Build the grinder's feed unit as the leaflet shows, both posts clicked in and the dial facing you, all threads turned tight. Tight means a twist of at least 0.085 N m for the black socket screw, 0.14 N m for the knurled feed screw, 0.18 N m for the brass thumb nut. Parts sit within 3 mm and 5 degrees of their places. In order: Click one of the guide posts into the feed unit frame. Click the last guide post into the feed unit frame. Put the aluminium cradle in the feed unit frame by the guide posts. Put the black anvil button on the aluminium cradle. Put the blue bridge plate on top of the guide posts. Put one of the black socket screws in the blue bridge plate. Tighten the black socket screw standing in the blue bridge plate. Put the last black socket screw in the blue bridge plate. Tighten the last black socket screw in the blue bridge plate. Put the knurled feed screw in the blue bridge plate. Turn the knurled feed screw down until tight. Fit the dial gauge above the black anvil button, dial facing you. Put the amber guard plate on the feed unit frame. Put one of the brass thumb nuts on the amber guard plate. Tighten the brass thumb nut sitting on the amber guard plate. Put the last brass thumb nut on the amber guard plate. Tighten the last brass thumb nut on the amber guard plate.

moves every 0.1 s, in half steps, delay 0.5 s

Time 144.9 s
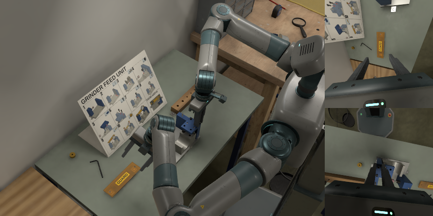C549 R556846525500600500447500415019e577763606 L487830463461592506581537455077e527781377

R503498501500450500500
R504498501500452500500
R504498501500452500500
R503498501500452500500
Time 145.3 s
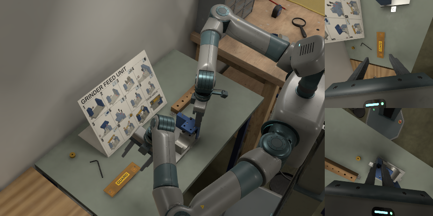C549 R556846525500600500479500402019e576765607 L487830463461592506581537455077e527781377

R503498501500446500500
R502498499500422500500
R502498499500392500500e497510499
R502500499500368500500
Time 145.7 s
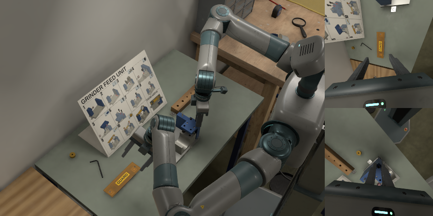C549 R556846525500600500506500400019e576765607 L487830463461592506581537455077e527781377

R503500501500364500500
R504500501500398500500
R503498501500440500500
hold
